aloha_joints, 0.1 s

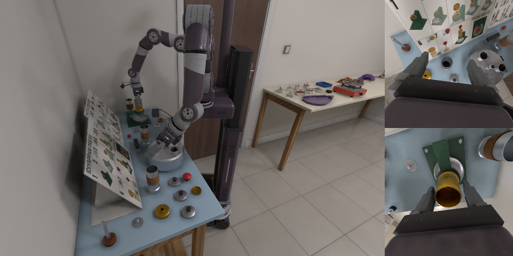R joints 3 45 21 85 0 30 155, 491 -214 149, -1 0 -100, 37 -93 0, 67. L joints 82 19 27 122 75 43 15, 245 446 253, 65 -10 -76, -20 -98 -4, 94. Torso joints 781. Base. Camera 103 1021 690, -1 -86 -52, -100 -1 2
[1.430, 0.331, 0.470, 2.124, 1.311, 0.743, 0.267, 1.00, 0.059, 0.777, 0.364, 1.488, -0.001, 0.521, 2.705, 0.71, 0.781, 0.000, 0.000, 0.000]

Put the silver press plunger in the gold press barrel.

[1.423, 0.340, 0.470, 2.111, 1.322, 0.740, 0.273, 1.00, 0.058, 0.764, 0.361, 1.495, 0.000, 0.532, 2.704, 0.71, 0.781, 0.000, 0.000, 0.000]
